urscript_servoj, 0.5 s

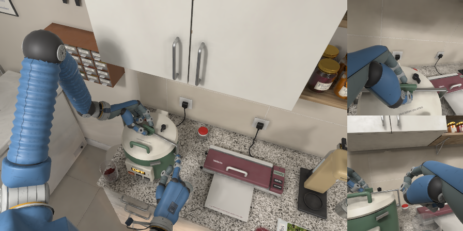R joints 98 -6 47 114 -20 74 -7, 503 323 264, 21 82 -53, 82 15 56, 0, tips 56 124 152, 50 176 193, 9 65 103, -18 60 95. L joints 151 30 -50 128 113 -53 -105, 509 594 300, 44 -53 -73, -75 -66 2, 18, tips 26 -45 198, 28 -105 200, 11 -71 118, -19 -65 106. Torso joints 453. Camera 322 -165 1317, 26 58 -77, 91 -41 0
servoj([1.7118, -0.1061, 0.8186, 1.9849, -0.3567, 1.2968, -0.1135]) # right
rq_move(255) # right
set_thumb([0.056, 0.124, 0.152]) # right
set_index([0.050, 0.176, 0.193]) # right
set_middle([0.009, 0.065, 0.103]) # right
set_ring([-0.018, 0.060, 0.095]) # right
servoj([2.6395, 0.5154, -0.8722, 2.2266, 1.9744, -0.9192, -1.8378]) # left
rq_move(226) # left
set_thumb([0.026, -0.045, 0.198]) # left
set_index([0.028, -0.105, 0.200]) # left
set_middle([0.011, -0.071, 0.118]) # left
set_ring([-0.019, -0.065, 0.106]) # left
set_torso([0.453])

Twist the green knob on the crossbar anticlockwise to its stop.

servoj([1.7112, -0.1061, 0.8184, 1.9832, -0.3575, 1.2948, -0.1123]) # right
set_middle([0.009, 0.064, 0.103]) # right
servoj([2.6355, 0.5163, -0.8679, 2.2234, 1.9810, -0.9178, -1.8404]) # left
rq_move(227) # left
set_middle([0.011, -0.070, 0.120]) # left
set_ring([-0.019, -0.065, 0.107]) # left
